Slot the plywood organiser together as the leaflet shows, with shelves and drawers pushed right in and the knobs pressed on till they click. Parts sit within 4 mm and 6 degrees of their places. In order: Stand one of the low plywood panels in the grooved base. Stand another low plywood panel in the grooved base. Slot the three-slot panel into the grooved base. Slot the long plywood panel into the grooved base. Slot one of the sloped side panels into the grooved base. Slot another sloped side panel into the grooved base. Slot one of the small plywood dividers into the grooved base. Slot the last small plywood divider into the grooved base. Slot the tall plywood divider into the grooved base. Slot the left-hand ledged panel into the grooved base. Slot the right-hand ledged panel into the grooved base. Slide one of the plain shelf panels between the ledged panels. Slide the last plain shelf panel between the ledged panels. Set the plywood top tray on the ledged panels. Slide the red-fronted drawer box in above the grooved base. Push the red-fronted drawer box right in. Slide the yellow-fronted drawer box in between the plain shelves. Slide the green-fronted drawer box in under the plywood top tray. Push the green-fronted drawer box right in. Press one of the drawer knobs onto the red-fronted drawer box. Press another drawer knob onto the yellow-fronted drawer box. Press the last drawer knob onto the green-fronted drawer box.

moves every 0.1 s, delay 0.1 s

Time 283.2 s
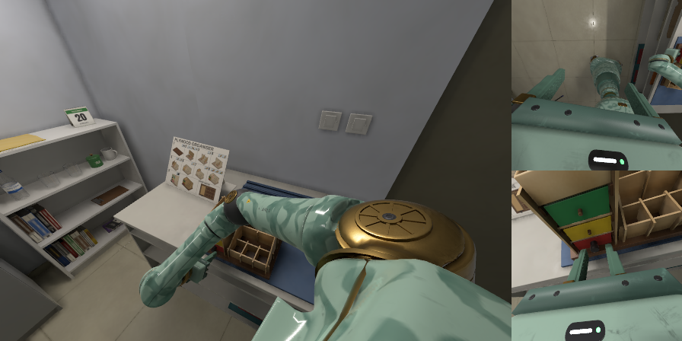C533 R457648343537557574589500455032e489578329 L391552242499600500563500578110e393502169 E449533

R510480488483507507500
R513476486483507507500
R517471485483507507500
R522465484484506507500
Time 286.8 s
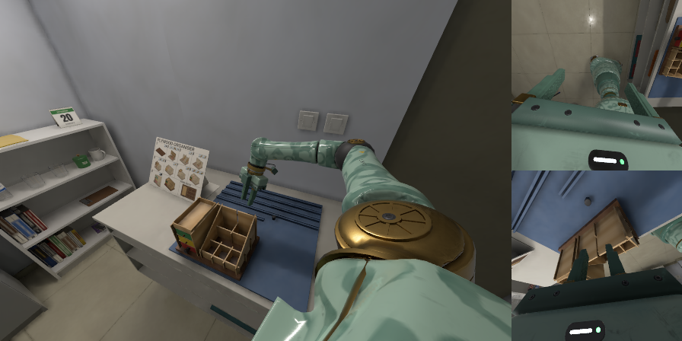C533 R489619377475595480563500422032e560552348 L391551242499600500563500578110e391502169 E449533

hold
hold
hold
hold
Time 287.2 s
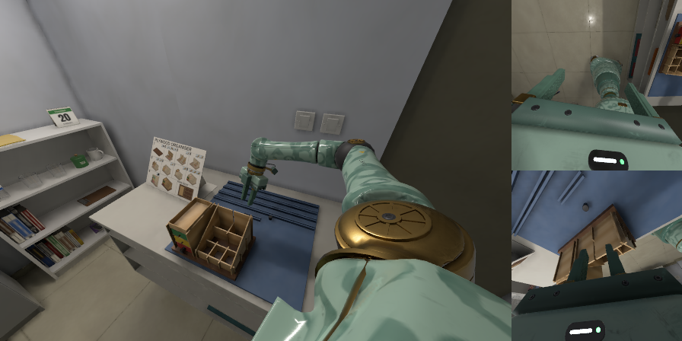C533 R490619377475595480563500422032e562552348 L391552242499600500563500578110e393502169 E449533

hold
R501501500 L501501500
R499508499e500514499 L499508500e499507501
R499517499e501526499 L498517500e498515501
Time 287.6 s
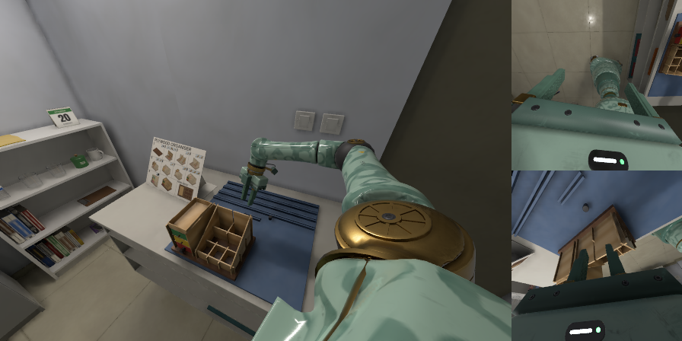C533 R489619377475595480563500422032e561552348 L391552242499600500563500578110e393502169 E449533

R501524500e501532499 L499523500e497521500
R500523501e500530500 L500523500e497521500
R500519499e501527500 L501519499e498519500
R500511499e502522500 L501511499e500515500
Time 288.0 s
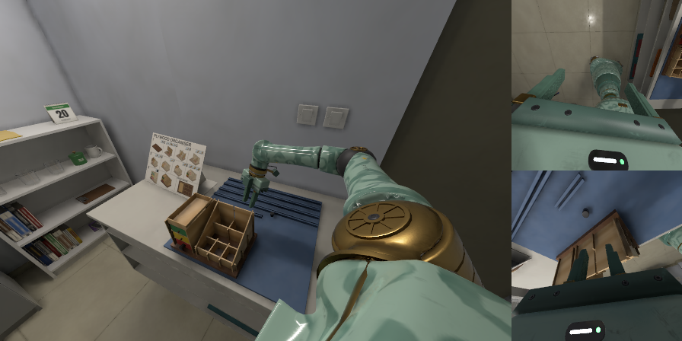C533 R491621375476595480563500422032e564556346 L393553240499600500563500578110e393501168 E449533

Re502512499 L501503499
hold
hold
hold
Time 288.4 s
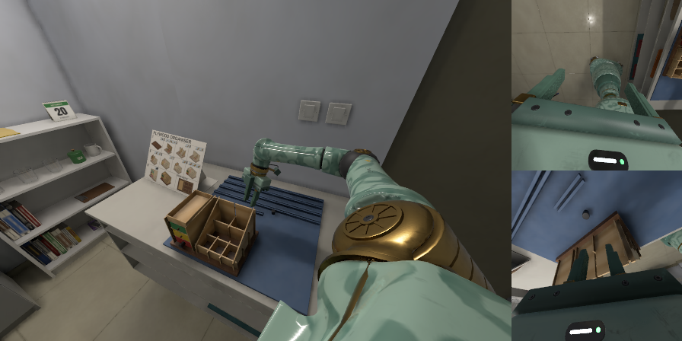C533 R492619375475595480563500422032e565558345 L394551240499600500563500578110e394501167 E449533

hold
R500506501499500501500
R500513503499501502500
R501526506498502502500
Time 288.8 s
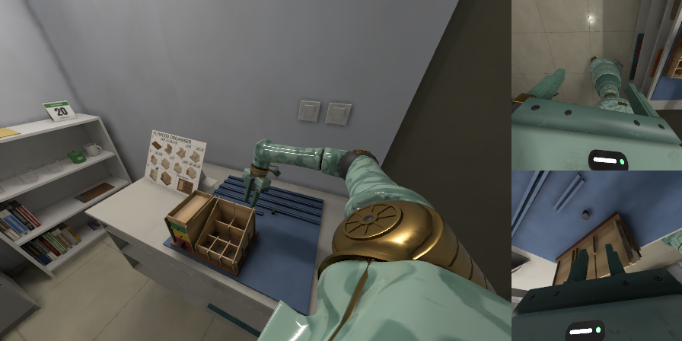C533 R492621375475595480563500422032e565558345 L394552240499600500563500578110e394502167 E449533

R500536509497502503500
R499542510497502503500
R499541510498502503500
R499532506
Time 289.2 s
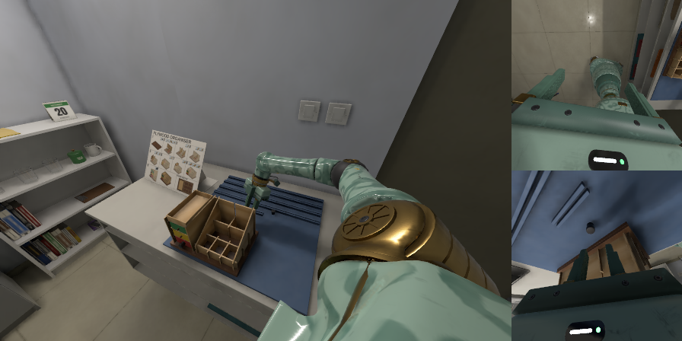C533 R492636378471593476561499421032e561565345 L394552240499600500563500578110e394502167 E449533

R499521503500501501500
R500510501
hold
hold
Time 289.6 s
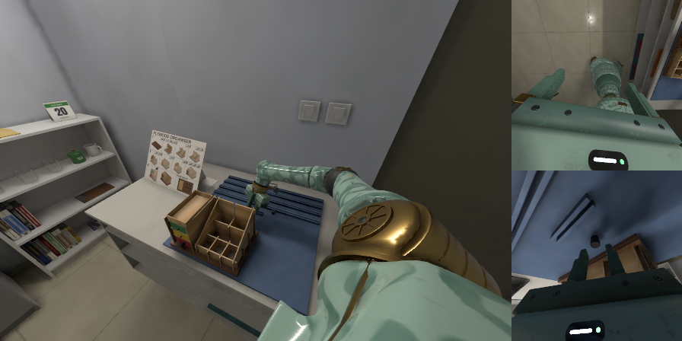C533 R492644380469592476560499420032e557571344 L394552240499600500563500578110e394502167 E449533

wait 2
R500505500
R499511500
R499514500500500499500
R500512500
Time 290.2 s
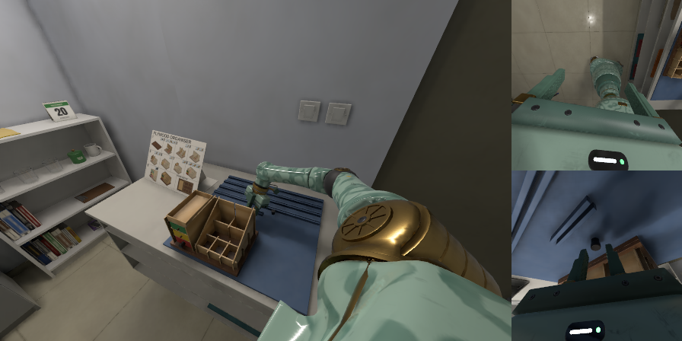C533 R492646380469592476560499420032e556572344 L394552240499600500563500578110e394502167 E449533

R500507500
hold
hold
R501500500500500500468
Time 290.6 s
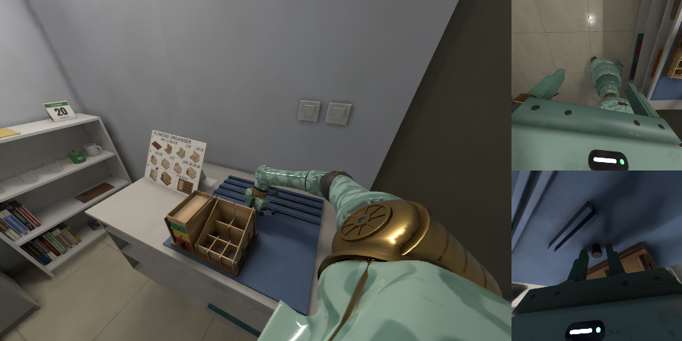C533 R492650380470592476560499420032e555574344 L394552240499600500563500578110e394502167 E449533

hold
hold
R500499499
hold
